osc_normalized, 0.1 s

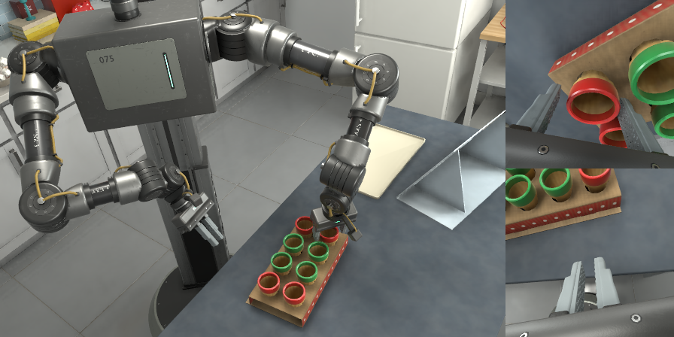R 354 120 973, 38 49 -79, 79 -61 0, 13. L 361 430 931, -29 -4 -96, 14 -99 0, 68. Base. Camera 1224 216 1905, -77 3 -63, 12 99 -11

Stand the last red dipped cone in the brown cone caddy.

[0.000, 0.000, 0.000, 0.000, 0.000, 0.000, 0.76, 0.003, 0.000, 0.107, 0.000, 0.000, 0.000, -0.24, 0.000, 0.000, 0.000]
